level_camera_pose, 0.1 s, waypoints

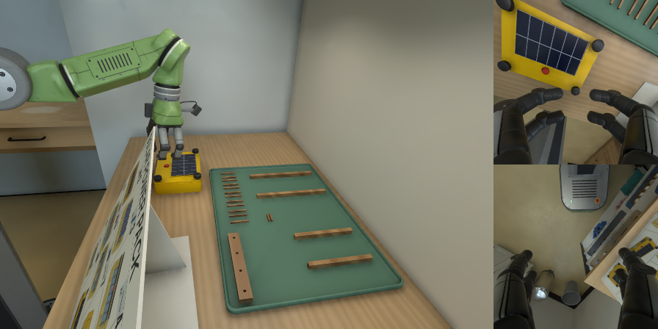R -450 179 54, 0 100 0, 68 0 73, 126, tips 18 -74 147, 18 74 147, -18 74 147, -18 -74 147. L -201 326 612, -13 99 -8, 54 0 -84, 35, tips 18 26 131, 18 -25 131, -18 -25 130, -18 25 131. Base. Camera 1237, 2 49 87, 100 -5 0
R388545264500600500568500573126t500500500i500500500m500500500r500500500 L450581403487599492554500416035t500500500i500500500m500500500r500500500 B500500500

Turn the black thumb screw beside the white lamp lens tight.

L458574409486599492554500416034
